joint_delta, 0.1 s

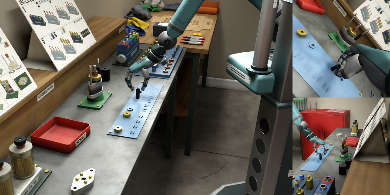R joints -71 41 110 -8 0, 235 543 855, 0 0 -100, 33 94 0, 28, tips 15 25 124, 21 68 125, 4 69 125. Torso joints 637. Base. Camera -1128 938 1472, 86 -28 -42, -29 -96 3

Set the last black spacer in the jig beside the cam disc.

R499506500493501501t500500500m500500500 B500500500
